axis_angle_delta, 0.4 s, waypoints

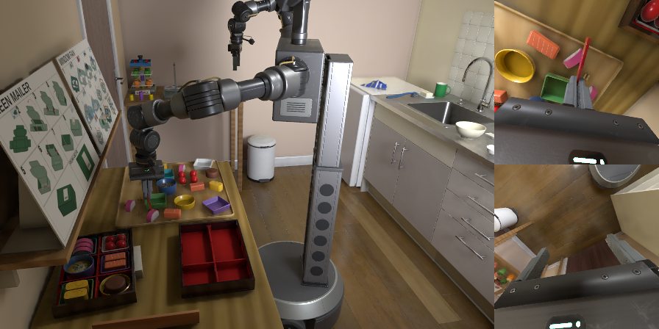R 363 -483 349, 0 0 -100, 0 100 0, 110. L 536 486 87, 5 3 -100, 88 47 6, 3. Base. Camera 79 1567 753, 9 -90 -43, -99 -11 2

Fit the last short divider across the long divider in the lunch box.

right position: 0.1 0.0 0.0
left position: -7.2 4.2 0.2; rotation: -0.04 0.04 1.00 25.7; gripper: 0.0
base: 0.0 0.0 0.0
